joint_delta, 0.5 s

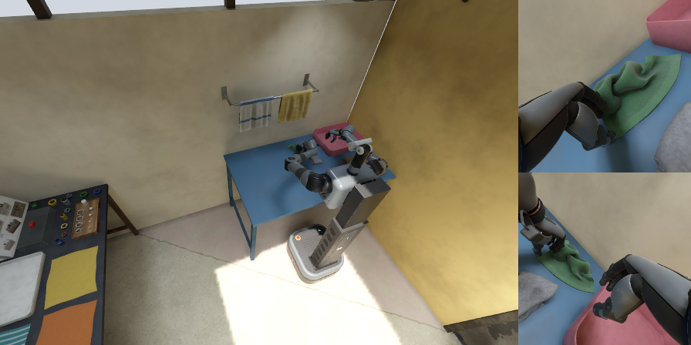R joints 19 55 -12 114 50 -68 17, 612 -288 186, 13 4 -99, 94 30 14, 34, tips 17 22 124, 26 72 124, 6 72 125, -15 72 121. L joints 68 19 -80 73 31 -67 85, 670 -69 56, 5 0 -100, -100 -5 -5, 34, tips 17 -21 124, 26 -72 125, 6 -72 125, -15 -72 121. Torso joints 648. Base. Camera -576 883 1469, 60 -26 -75, -35 -94 5

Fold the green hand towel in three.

R500500500500498501500501t500500500i500500500m500500500r500500500 L496495497490492509504500t500500500i500500500r500500500 B500500500
